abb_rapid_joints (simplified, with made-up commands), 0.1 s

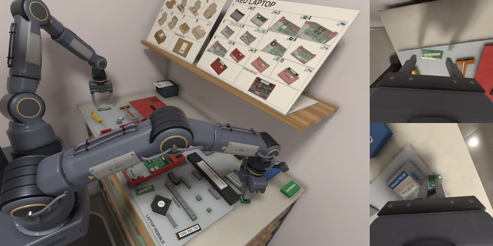R joints 13 60 -14 42 -6 71 13, 634 -413 27, 2 1 -100, -52 -85 -2, 17. L joints 20 20 -9 106 -20 46 62, 388 409 51, 0 0 -100, 98 -21 0, 77. Torso joints 458. Base. Camera 134 -632 620, 53 65 -55, 81 -58 10
T_ROB_R: MoveAbsJ [13.5,59.9,-14.0,41.7,-6.1,71.2,13.1], v10, fine, tool0;
T_ROB_R: g_MoveTo 17.4;
T_ROB_L: MoveAbsJ [20.2,20.5,-9.2,105.7,-20.0,46.1,62.4], v10, fine, tool0;
T_ROB_L: g_MoveTo 77.0;
Set_torso [457.6];
Set_base [0.0,0.0,0.0];

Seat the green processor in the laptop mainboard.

T_ROB_R: MoveAbsJ [13.5,61.3,-14.5,41.0,-6.8,71.5,13.4], v80, fine, tool0;
T_ROB_R: g_MoveTo 14.4;
T_ROB_L: MoveAbsJ [20.1,20.4,-9.2,105.7,-20.0,46.2,62.5], v10, fine, tool0;
Set_base [0.0,0.1,0.0];
